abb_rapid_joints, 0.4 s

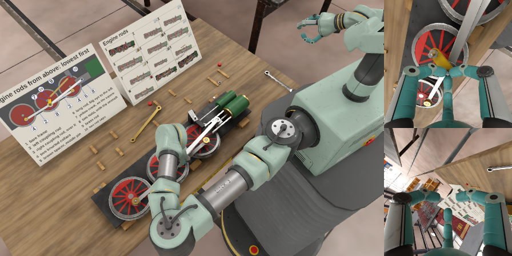R joints 62 88 -67 135 -136 44 105, 468 -312 211, 74 36 -57, -53 83 -16, 34, tips 0 -25 133, 22 13 133, -21 12 133. L joints 87 105 -98 139 -127 90 -104, 250 443 98, 12 -2 -99, -37 -93 -3, 8, tips 0 12 132, 10 -6 133, -10 -6 131. Torso joints 371. Base. Camera -188 623 1071, 46 -28 -84, -52 -85 0
T_ROB_R: MoveAbsJ [61.5,87.7,-66.9,135.4,-135.9,44.0,104.6], vmax, fine, tool0;
T_ROB_R: g_MoveTo 33.6;
T_ROB_R: Set_thumb [0.0,-24.9,132.5];
T_ROB_R: Set_index [21.5,12.5,132.9];
T_ROB_R: Set_middle [-21.2,12.3,132.9];
T_ROB_L: MoveAbsJ [87.1,104.9,-97.9,138.7,-127.5,90.5,-103.6], vmax, fine, tool0;
T_ROB_L: g_MoveTo 7.7;
T_ROB_L: Set_thumb [0.0,11.5,132.0];
T_ROB_L: Set_index [10.2,-6.0,132.6];
T_ROB_L: Set_middle [-10.4,-6.2,131.5];
Set_torso [370.9];
Set_base [0.0,0.0,0.0];

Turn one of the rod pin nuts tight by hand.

T_ROB_R: MoveAbsJ [61.7,87.7,-66.8,135.4,-135.5,44.3,104.2], vmax, fine, tool0;
T_ROB_R: g_MoveTo 34.1;
T_ROB_R: Set_thumb [0.0,-24.4,132.7];
T_ROB_R: Set_index [21.4,12.5,132.9];
T_ROB_R: Set_middle [-21.0,12.8,133.0];
T_ROB_L: MoveAbsJ [88.6,105.1,-98.2,138.7,-127.2,92.0,-86.3], vmax, fine, tool0;
T_ROB_L: g_MoveTo 12.6;
T_ROB_L: Set_thumb [0.0,14.5,132.9];
T_ROB_L: Set_index [12.2,-7.0,132.6];
T_ROB_L: Set_middle [-12.4,-7.2,131.5];
Set_torso [369.2];
